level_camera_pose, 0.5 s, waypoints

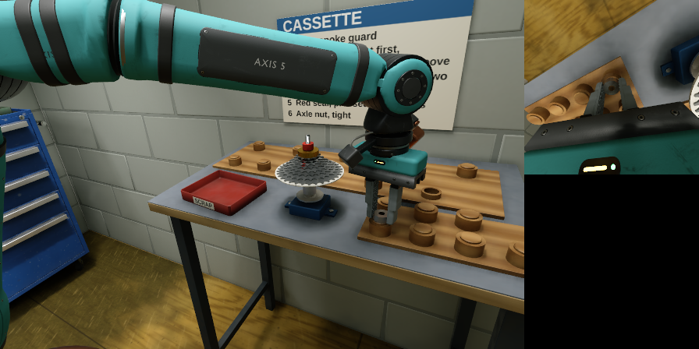R 185 303 462, 0 100 0, -71 0 71, 26. Base. Camera 351, -4 41 91, 100 10 0
R546576366500600500429500571026 B500500500

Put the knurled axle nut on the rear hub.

R542560370500600500407500537014
